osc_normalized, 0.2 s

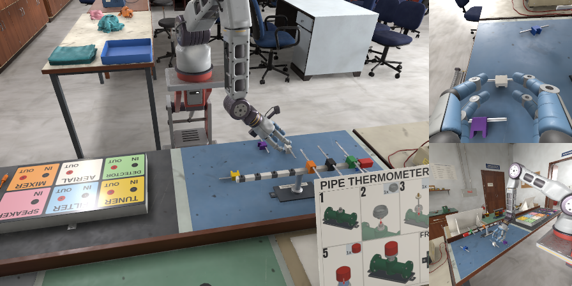R 627 279 12, -1 74 -67, 100 0 -2, 42, tips 18 -29 147, 18 29 147, -18 29 147, -18 -29 146. Base. Camera 1507 -142 681, -80 14 -59, 18 98 0

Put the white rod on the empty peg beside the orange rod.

[0.010, 0.099, -0.076, 0.000, 0.000, 0.000, 0.34, 0.000, 0.000, 0.000, 0.000, 0.000, 0.000, 0.000, 0.000, 0.000, 0.000, 0.000, 0.000, 0.000, 0.000, 0.000]
